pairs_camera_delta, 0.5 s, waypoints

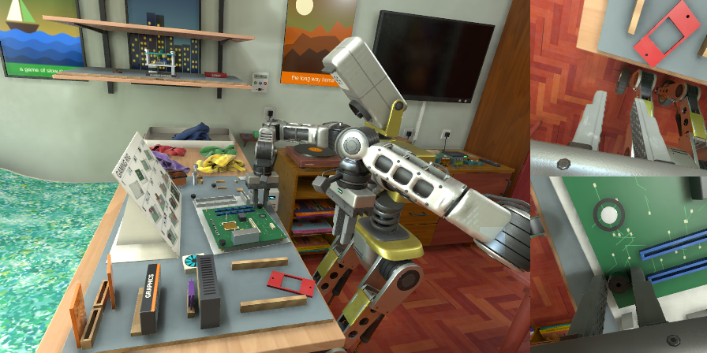R -19 103 1126, -8 93 37, -96 3 -28, 26. L 170 128 676, -8 93 36, -28 -37 89, 26. Base. Camera 558, 8 -93 -36

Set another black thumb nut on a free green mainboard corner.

R: position x=-44 y=-53 z=+32 rotation rx=+2.9 ry=-36.9 rz=-14.4 grip=+9 | L: position x=+0 y=+0 z=+0 grip=-1 | base forward=+0 left=+0 turn_left=+0.0
